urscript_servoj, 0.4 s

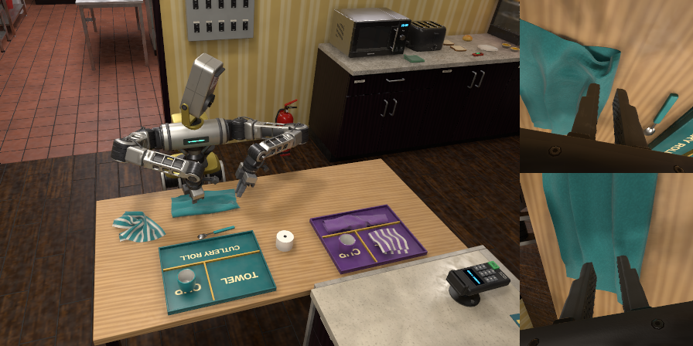R joints 115 20 -111 91 -46 91 -39, 370 -64 83, -40 -2 -92, 90 19 -39, 24. L joints 105 54 -92 116 112 -76 -27, 384 130 84, 0 -36 -93, 100 1 0, 16. Torso joints 289. Base. Camera 1707 -229 1178, -77 26 -58, 29 95 4
servoj([2.0148, 0.3532, -1.9287, 1.5826, -0.7971, 1.5932, -0.6771]) # right
rq_move(200) # right
servoj([1.8259, 0.9440, -1.6082, 2.0310, 1.9524, -1.3244, -0.4772]) # left
rq_move(218) # left
set_torso([0.289])
set_base([0.000, 0.000, 0.0000])

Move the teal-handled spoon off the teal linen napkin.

servoj([2.0716, 0.5117, -1.8832, 1.8169, -0.8952, 1.5571, -0.8282]) # right
servoj([1.8686, 0.7457, -1.6557, 1.8580, 1.9323, -1.3735, -0.4250]) # left
rq_move(213) # left
